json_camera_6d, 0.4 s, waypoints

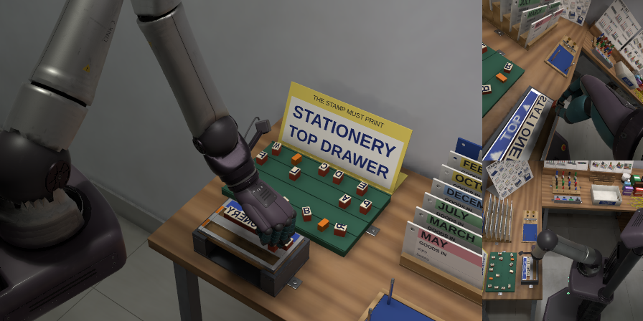R 61 144 1319, 3 74 67, 80 39 -46, 2, tips 15 34 124, 16 58 125, 7 45 63, -10 41 57, -22 41 51. Base. Camera 1087, -3 -74 -67
{"arm": {"position": [0.061, 0.144, 1.319], "rotation": [0.602, -0.550, 0.578, 0.798, 0.391, -0.459], "gripper": 0.002, "thumb": [0.015, 0.034, 0.124], "index": [0.016, 0.058, 0.125], "middle": [0.007, 0.045, 0.063], "ring": [-0.010, 0.041, 0.057], "little": [-0.022, 0.041, 0.051]}, "base": [0.000, 0.000, 0.000]}

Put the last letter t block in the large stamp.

{"arm": {"position": [0.057, 0.153, 1.318], "rotation": [0.605, -0.546, 0.579, 0.796, 0.392, -0.461], "gripper": 0.000, "thumb": [0.017, 0.051, 0.118], "index": [0.019, 0.041, 0.119], "middle": [0.007, 0.045, 0.063], "ring": [-0.011, 0.042, 0.056], "little": [-0.021, 0.041, 0.051]}, "base": [0.000, 0.000, 0.000]}
